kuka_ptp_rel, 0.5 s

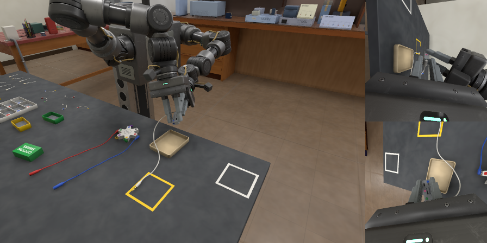R joints -41 136 46 112 -73 0 37, 555 -425 99, 40 -26 -88, -87 -41 -28, 21. L joints 93 -19 -103 74 -4 -29 -2, 539 -373 100, 46 -87 -18, -16 -29 94, 19. Torso joints 559. Camera 900 -854 440, -50 68 -54, 81 59 0

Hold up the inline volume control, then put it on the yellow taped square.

R: PTP_REL {A1 -1.19, A2 -0.35, A3 -1.86, A4 -3.76, A5 0.14, A6 -0.94, A7 -4.90}
R: GRIP(0.0)
L: PTP_REL {A1 2.75, A2 7.67, A3 0.27, A4 15.95, A5 -0.65, A6 -7.80, A7 1.77}
L: GRIP(19.6)
